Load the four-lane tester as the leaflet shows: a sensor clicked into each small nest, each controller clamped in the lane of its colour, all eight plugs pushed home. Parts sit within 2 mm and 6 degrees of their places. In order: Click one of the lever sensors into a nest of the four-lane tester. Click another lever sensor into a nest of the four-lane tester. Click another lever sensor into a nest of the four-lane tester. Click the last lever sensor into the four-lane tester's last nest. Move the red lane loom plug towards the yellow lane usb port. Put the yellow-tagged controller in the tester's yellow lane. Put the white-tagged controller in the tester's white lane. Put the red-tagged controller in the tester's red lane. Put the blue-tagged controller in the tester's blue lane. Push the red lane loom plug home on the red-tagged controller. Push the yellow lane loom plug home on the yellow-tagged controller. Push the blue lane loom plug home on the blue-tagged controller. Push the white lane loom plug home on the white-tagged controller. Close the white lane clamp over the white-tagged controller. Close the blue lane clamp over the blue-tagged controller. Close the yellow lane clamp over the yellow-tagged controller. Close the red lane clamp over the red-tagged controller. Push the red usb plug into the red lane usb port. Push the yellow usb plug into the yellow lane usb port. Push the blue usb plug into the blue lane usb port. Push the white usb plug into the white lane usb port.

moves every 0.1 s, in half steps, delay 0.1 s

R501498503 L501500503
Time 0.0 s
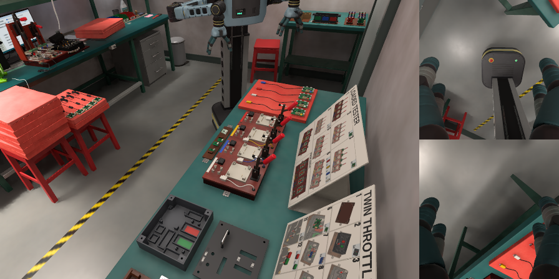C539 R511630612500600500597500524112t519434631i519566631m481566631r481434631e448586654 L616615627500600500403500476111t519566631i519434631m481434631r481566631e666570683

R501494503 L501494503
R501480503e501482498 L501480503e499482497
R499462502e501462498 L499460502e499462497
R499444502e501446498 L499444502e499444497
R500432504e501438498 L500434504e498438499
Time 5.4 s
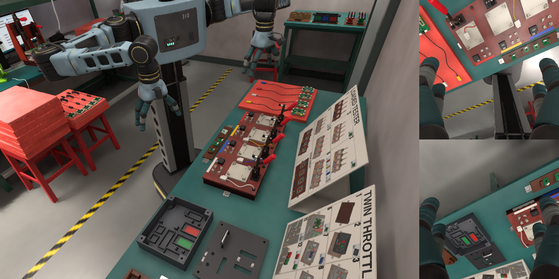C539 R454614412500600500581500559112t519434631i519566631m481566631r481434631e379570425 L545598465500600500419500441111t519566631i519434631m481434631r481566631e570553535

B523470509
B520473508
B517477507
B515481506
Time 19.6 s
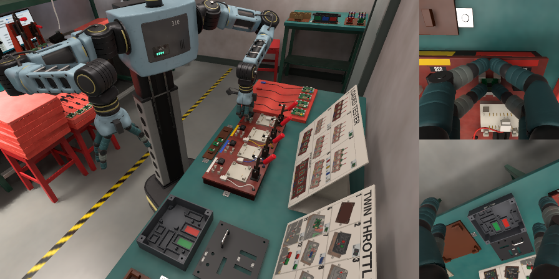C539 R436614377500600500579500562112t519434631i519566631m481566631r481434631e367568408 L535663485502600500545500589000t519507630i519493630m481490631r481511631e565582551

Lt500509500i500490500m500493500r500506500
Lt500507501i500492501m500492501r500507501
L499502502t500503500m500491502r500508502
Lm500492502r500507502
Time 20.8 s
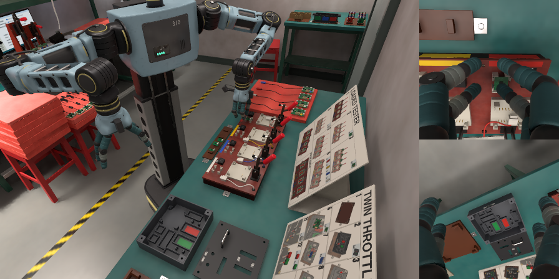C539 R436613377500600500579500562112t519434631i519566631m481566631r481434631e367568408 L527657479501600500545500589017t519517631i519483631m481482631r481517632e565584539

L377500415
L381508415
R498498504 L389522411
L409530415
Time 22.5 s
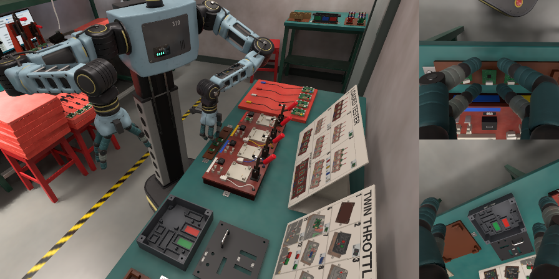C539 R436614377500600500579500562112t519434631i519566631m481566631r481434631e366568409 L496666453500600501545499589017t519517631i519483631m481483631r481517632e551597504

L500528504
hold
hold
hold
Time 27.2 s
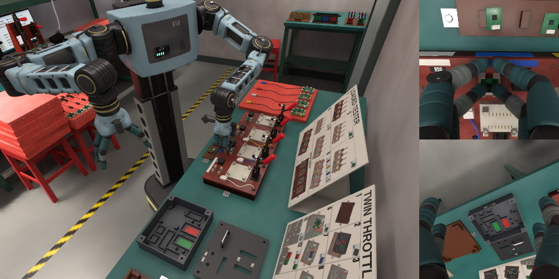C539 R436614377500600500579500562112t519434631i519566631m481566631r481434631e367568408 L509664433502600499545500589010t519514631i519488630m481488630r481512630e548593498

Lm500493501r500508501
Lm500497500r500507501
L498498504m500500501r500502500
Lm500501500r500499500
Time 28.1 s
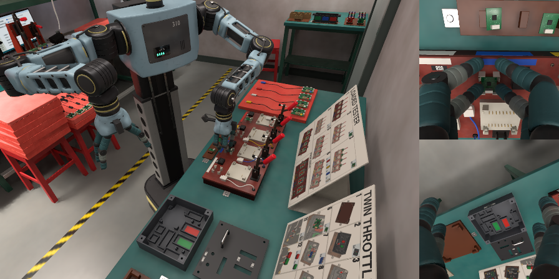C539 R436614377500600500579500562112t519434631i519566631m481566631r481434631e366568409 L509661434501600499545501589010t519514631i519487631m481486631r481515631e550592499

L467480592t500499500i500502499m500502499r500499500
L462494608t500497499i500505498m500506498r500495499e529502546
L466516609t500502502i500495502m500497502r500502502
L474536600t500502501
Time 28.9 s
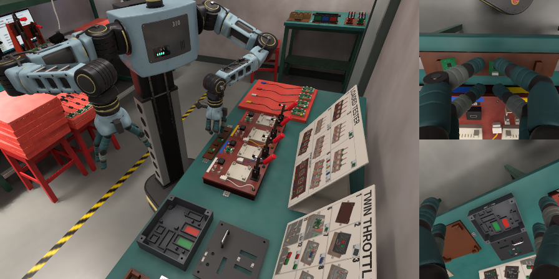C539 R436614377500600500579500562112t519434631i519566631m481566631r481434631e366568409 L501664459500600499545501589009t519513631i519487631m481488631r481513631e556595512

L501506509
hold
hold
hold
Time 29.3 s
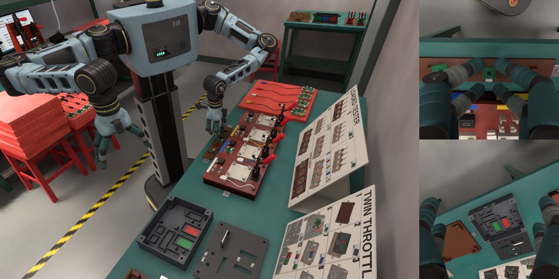C539 R436614377500600500579500562112t519434631i519566631m481566631r481434631e366568409 L501665461500600500545500589010t519513631i519487631m481487631r481513631e556595512

L506514496495502502500
L510528491489502506500
L509536489487502505500
L506534492
L499522491
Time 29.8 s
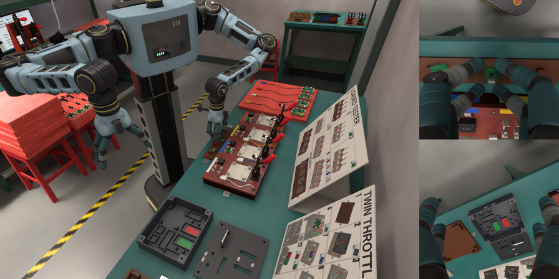C539 R436614377500600500579500562112t519434631i519566631m481566631r481434631e366568409 L503669459497600495546505589010t519513631i519487631m481487631r481513631e556597515

L494512489
L491504485
L491500485
L493498491
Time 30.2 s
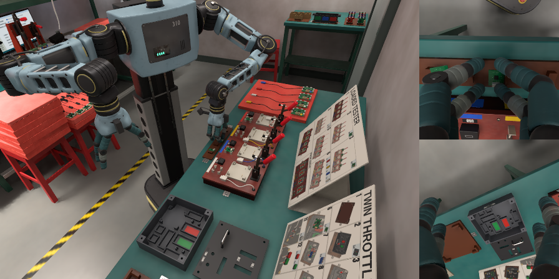C539 R436613377500600500579500562112t519434631i519566631m481566631r481434631e367568409 L502671457498600494546506589010t519513631i519487631m481487631r481516632e555598513

L494492498503500499500r500497499
L495480511508500497500
L494472521511500494500
L494476521
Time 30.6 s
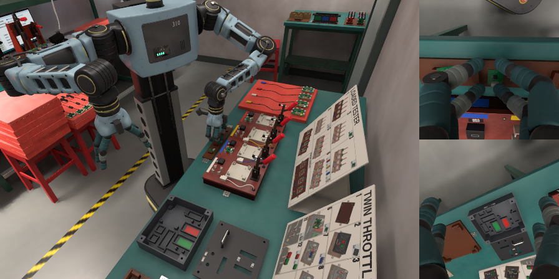C539 R436614377500600500579500562112t519434631i519566631m481566631r481434631e367568409 L501670456498600495546505589010t519513631i519487631m481487631r481513631e555598512

L497484514
L498492506503500499500
hold
hold
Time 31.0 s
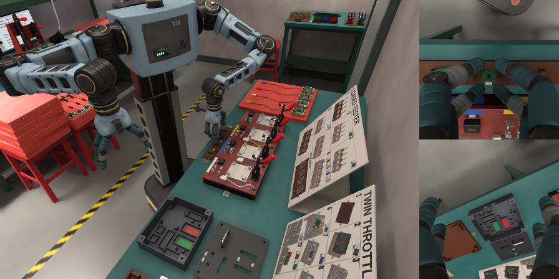C539 R436614377500600500579500562112t519434631i519566631m481566631r481434631e366568409 L500667458500600499546501589010t519513631i519487631m481487631r481513631e555597511

L501500503
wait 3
L501500503
hold
hold
L500514504500502500500
L500526504500504500500
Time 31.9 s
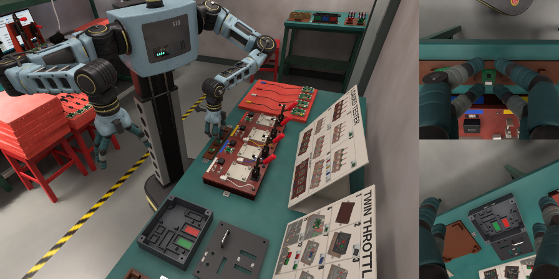C539 R436614377500600500579500562112t519434631i519566631m481566631r481434631e366568409 L500667458500600500546500589010t519513631i519487631m481487631r481513631e554597510

L500532504
L498528504
L500518504
hold
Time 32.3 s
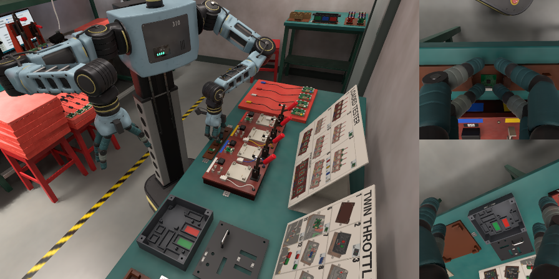C539 R436614377500600500579500562112t519434631i519566631m481566631r481434631e366568409 L500672459500600500547500588010t519513631i519487631m481487631r481513631e553599511

L501504503
hold
Lr500501501
hold
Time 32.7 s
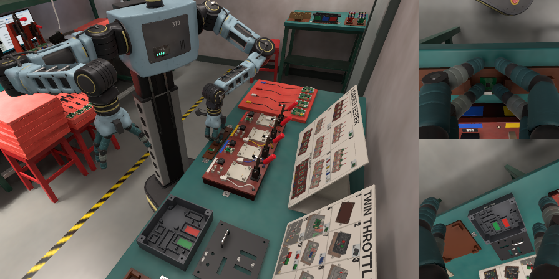C539 R436614377500600500579500562112t519434631i519566631m481566631r481434631e366568409 L500673459500600500547500588010t519513631i519487631m481487631r481512631e553599511

Lt500495500i500505500m500505500r500496501
hold
Lt500495500i500505500m500505500r500495500
Lt500495500i500505500m500500499r500494500
Lt500499500i500501500m500503499r500497499
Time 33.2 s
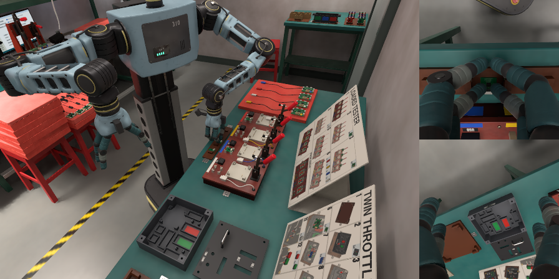C539 R436614377500600500579500562112t519434631i519566631m481566631r481434631e367568409 L500673459500600500547500588000t519507631i519492631m481489632r481509632e553599511

Lt500497498i500505497m500508496r500492496
Lt500495497i500510495m500514495r500488494
Lt500494497i500510495m500514494
Lt500499500i500502499m500507498r500494498
Li500502499r500494497
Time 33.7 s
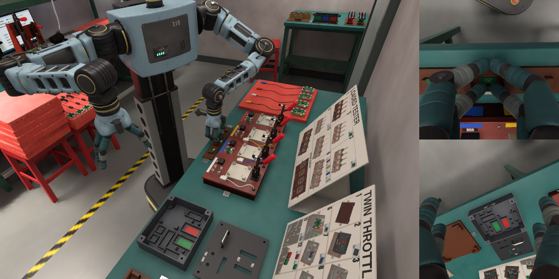C539 R436614377500600500579500562112t519434631i519566631m481566631r481434631e367568409 L500673459500600500547500588000t519506630i519494630m481489632r481509632e553599511

L499496502
L501478503t500499499
L506456502
L529434503m500507497
L557424504
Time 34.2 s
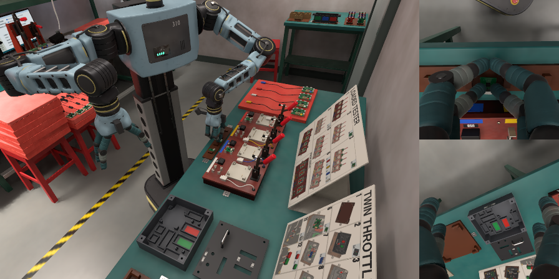C539 R436614377500600500579500562112t519434631i519566631m481566631r481434631e366568409 L501669459500600500547500588000t519507630i519494630m481489632r481509631e555597511

L590436507502498501500
L609458508502496501500
L604484506
L580502505
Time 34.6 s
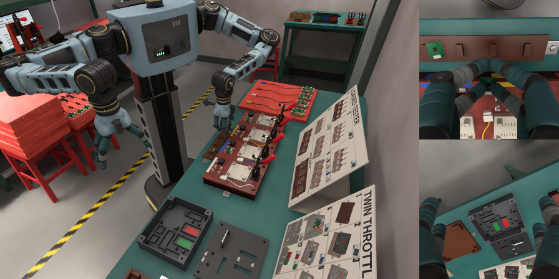C539 R436614377500600500579500562112t519434631i519566631m481566631r481434631e366568409 L514659459500600500546500589000t519507630i519494630m481489632r481510631e561590520

L548508504
L523506503
hold
hold
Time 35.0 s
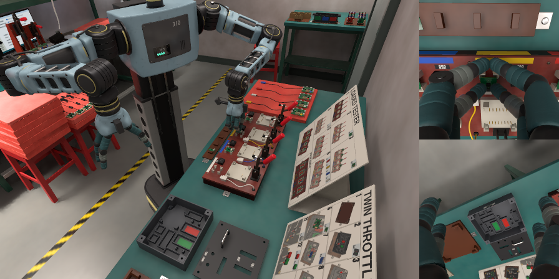C539 R436614377500600500579500562112t519434631i519566631m481566631r481434631e366568409 L522660459500600500546500589000t519507630i519494630m481489632r481510631e562590523

hold
L502506501504498502500
L502514501505498504500
L502518501505498504500
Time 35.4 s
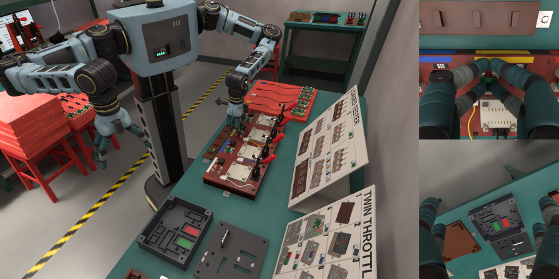C539 R436613377500600500579500562112t519434631i519566631m481566631r481434631e366568409 L523661459499600502545499589000t519507630i519494630m481489632r481510631e562590522

L499518502
L501516503
L501516503
L500516504
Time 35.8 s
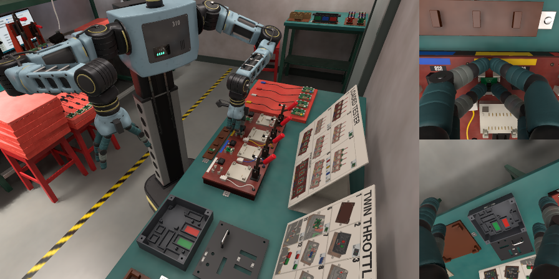C539 R436613377500600500579500562112t519434631i519566631m481566631r481434631e366568409 L523663459498600502545499589000t519507630i519494630m481490631r481510631e562591522

hold
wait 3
L501508503t500499500i500501499m500505499r500494498
L501504503t500504500i500497500m500500499r500499499e502494496
Lt500508501i500491501m500495500r500505500
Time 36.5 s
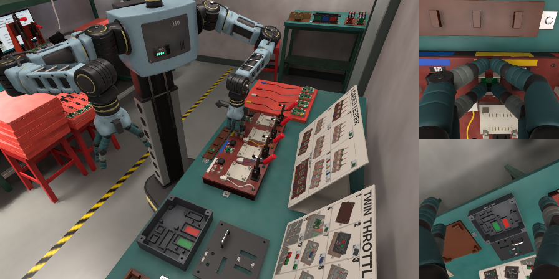C539 R436614377500600500579500562112t519434631i519566631m481566631r481434631e367568408 L522663459499600502545499589000t519507630i519493630m481490631r481510631e561591522

L501504503500500500500t500509501i500490501m500493501r500506500
Lm500492502r500508501
Lm500491502r500508501
Lm500490502r500506501
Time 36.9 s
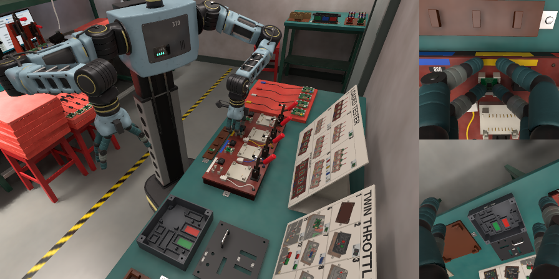C539 R436614377500600500579500562112t519434631i519566631m481566631r481434631e367568408 L523663459499600502545498589015t519516631i519485631m481489630r481514630e562590521

Lm500490502r500501500
L499490502t500497499i500503499m500501500r500497499
L498468504t500494498i500508498m500510498r500492498
L480458496500498500500t500492497i500511496m500515496r500489496
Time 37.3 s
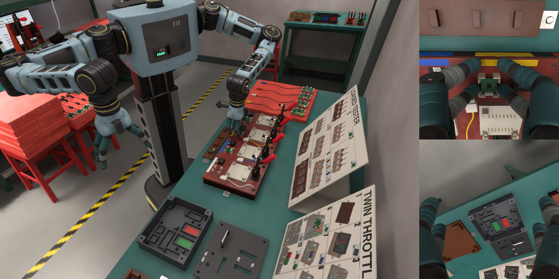C539 R436614377500600500579500562112t519434631i519566631m481566631r481434631e366568409 L523663459499600502545498589015t519515631i519484631m481482631r481517631e562590522

L446460484t500499501i500502501m500503501r500497501
L413474471498496499500t500500501i500500501m500500501r500500501
L391488460t500497499i500504499m500503499r500497499
L386500457488496502500t500501500i500498501m500498501r500501501
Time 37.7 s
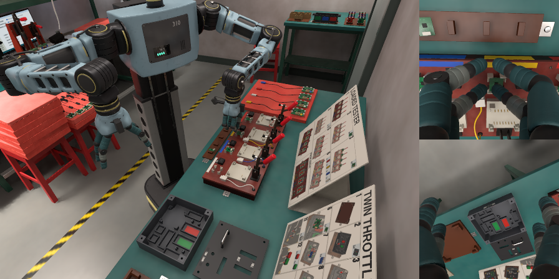C539 R436613377500600500579500562112t519434631i519566631m481566631r481434631e366568409 L516658457499600502544498590006t519512631i519489630m481489630r481512630e561590517

L396510459478496506500i500497501
L416518468468496511500r500503502
L441524476462496515500
L460526481459496516500e504524532
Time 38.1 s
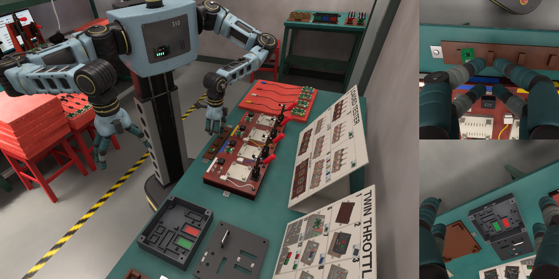C539 R436614377500600500579500562112t519434631i519566631m481566631r481434631e366568409 L498659449497600491541509591008t519513631i519488631m481488631r481512631e554596508

L471526486456498517500m500499500
L479524489462498515500
L483520493469498513500
L491514496477500510500
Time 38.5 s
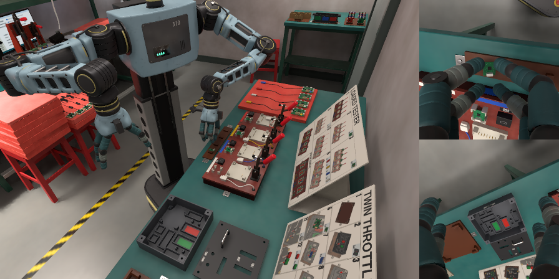C539 R436614377500600500579500562112t519434631i519566631m481566631r481434631e366568409 L493663446489595470538532587009t519513631i519487631m481487631r481513631e555599514

hold
hold
L499500502497500501500
hold
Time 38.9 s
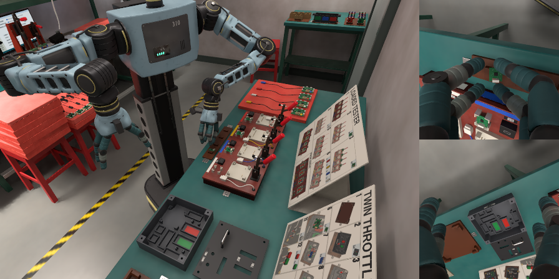C539 R436614377500600500579500562112t519434631i519566631m481566631r481434631e366568409 L492665445486592463537539584009t519513631i519487631m481487631r481513631e555600517

hold
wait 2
L501512503502500501500
L501526503503502503500
L501534503
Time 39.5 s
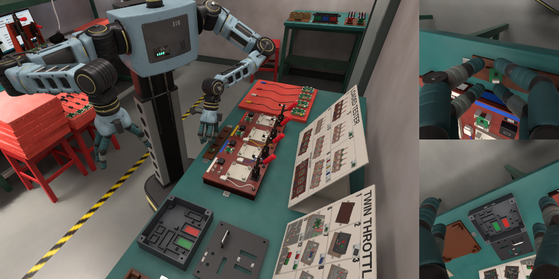C539 R436614377500600500579500562112t519434631i519566631m481566631r481434631e366568409 L492665445486592463537539584009t519513631i519487631m481487631r481513631e555601517

L501534503503502503500
L500528504
L500522504
L501514503
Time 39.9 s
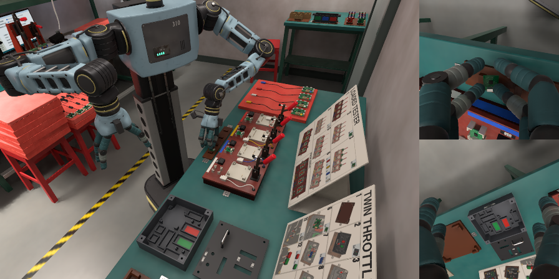C539 R436614377500600500579500562112t519434631i519566631m481566631r481434631e366568409 L492671445484592465537538585009t519513631i519487631m481487631r481513631e554603517

hold
hold
hold
Lt500496500i500505500m500505500r500496500
hold
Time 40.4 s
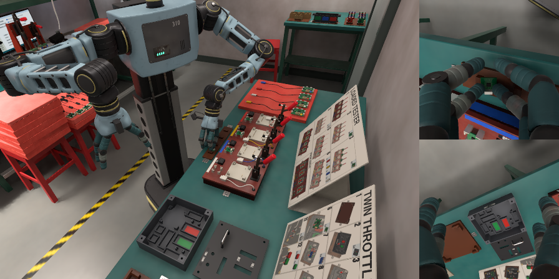C539 R436614377500600500579500562112t519434631i519566631m481566631r481434631e367568409 L492672445484592465537538585009t519513631i519487631m481487631r481512631e554603517

Lt500496500i500505500m500505500r500496500
Lt500496500i500505500m500506500r500501500
Lt500496500i500505500m500501499
Lt500496500
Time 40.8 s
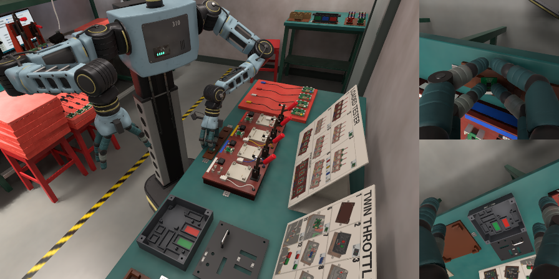C539 R436614377500600500579500562112t519434631i519566631m481566631r481434631e367568409 L492672445484592465537539584000t519508631i519493631m481490632r481511631e554603517

Lt500498499i500504498m500507497r500493498
Li500504497
hold
hold
